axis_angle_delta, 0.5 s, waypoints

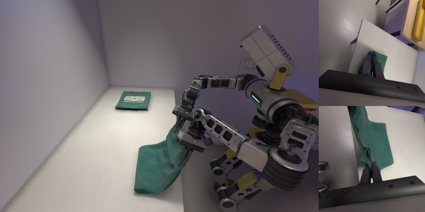R 504 89 173, 34 44 -83, 91 7 41, 7. L 487 296 172, 34 45 -83, 91 6 41, 7. Base. Camera 555 727 685, 6 -86 -50, -100 -8 2

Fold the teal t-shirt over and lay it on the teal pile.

right position: 0.7 0.0 4.5; rotation: 0.00 1.00 -0.09 6.5; gripper: 0.6
left position: 0.7 0.1 4.6; rotation: -0.09 1.00 0.01 6.5; gripper: 0.5
base: 0.0 0.0 0.0
